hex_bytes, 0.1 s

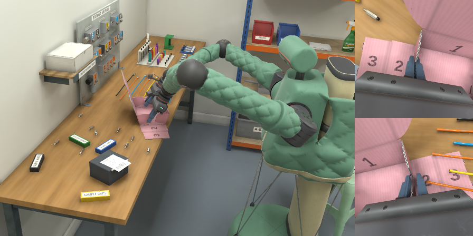R -117 965 1999, -62 77 -14, -21 0 98, 16. L -85 955 1785, -47 87 -10, -21 0 98, 2. Base. Camera 990, 3 46 89, 100 -6 0

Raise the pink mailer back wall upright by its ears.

8357EE85E8077F97F9FFF800800800800800800FFF800800800
